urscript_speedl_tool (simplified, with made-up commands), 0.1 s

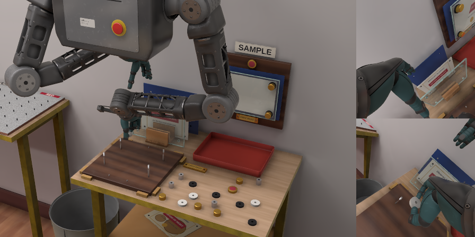R -170 939 1600, 1 100 -1, 23 1 97, 14, tips 17 27 107, 17 66 108, 6 45 63, -10 43 56. L -137 765 1724, -1 100 0, -57 -1 -82, 96, tips 15 12 123, 21 -106 124, 4 -106 125, -13 -107 122. Base. Camera 1025, 1 47 88, 100 -1 0

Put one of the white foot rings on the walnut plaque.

right: speedl(in_tool([0.067, 0.022, -0.002, 0.01, -0.01, -0.11]), a=5)
right: rq_move(255)
right: set_thumb([0.000, 0.000, 0.000])
right: set_index([0.000, 0.000, 0.000])
right: set_middle([0.000, 0.000, 0.000])
right: set_ring([0.000, 0.000, 0.000])
left: speedl(in_tool([0.000, 0.000, 0.000, 0.00, 0.00, 0.00]), a=5)
left: rq_move(0)
left: set_thumb([0.000, 0.000, 0.000])
left: set_index([0.000, 0.000, 0.000])
left: set_middle([0.000, 0.000, 0.000])
left: set_ring([0.000, 0.000, 0.000])
set_base([0.000, 0.000, 0.00])
